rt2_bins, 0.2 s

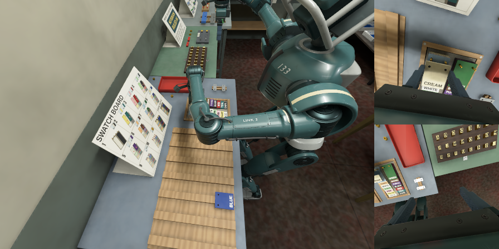R 333 -377 1088, 0 0 -100, -1 -100 0, 110. L 432 -34 863, 0 0 -100, 0 -100 0, 57. Base. Camera 361 584 1515, 12 -60 -79, -99 -13 -5

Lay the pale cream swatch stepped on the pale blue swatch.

0 128 128 128 128 128 128 0 132 128 127 128 128 128 148 128 128 128
